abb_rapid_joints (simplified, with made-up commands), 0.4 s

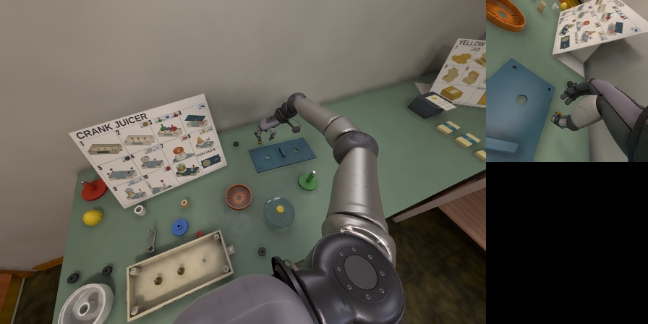R joints 82 53 82 51 -47 -67 -82, 566 -314 67, -1 0 -100, 39 92 0, 31, tips 12 18 104, 20 61 105, 5 61 105, -8 34 56. Torso joints 831. Base. Head -22 55. Camera 118 -30 633, 53 -21 -82, -37 -93 0
MoveAbsJ [81.8,53.4,82.3,51.4,-47.0,-66.5,-81.8], v10, fine, tool0;
g_MoveTo 30.7;
Set_thumb [12.3,17.5,104.5];
Set_index [20.3,60.8,105.3];
Set_middle [5.0,60.8,105.5];
Set_ring [-8.3,33.9,55.6];
Set_torso [831.1];
Set_base [0.0,0.0,0.0];
Set_head [-21.9,54.9];

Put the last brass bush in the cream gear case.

MoveAbsJ [81.3,51.4,79.1,51.3,-48.0,-52.5,-66.0], v100, fine, tool0;
g_MoveTo 31.0;
Set_thumb [12.2,17.7,104.3];
Set_index [20.3,60.6,105.3];
Set_middle [5.0,61.4,105.3];
Set_ring [-8.3,33.9,56.1];
Set_head [-21.8,54.8];
